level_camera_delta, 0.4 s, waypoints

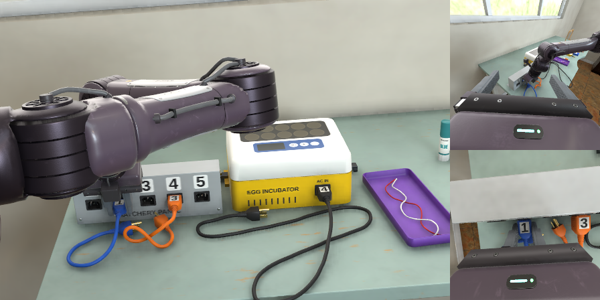R -249 642 1121, -2 92 39, 100 0 5, 26. L -460 343 960, 71 27 65, 68 -1 -74, 110. Camera 686, -3 42 90, 100 6 0

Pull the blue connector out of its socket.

R500501491500500500474 L499500501500500500500
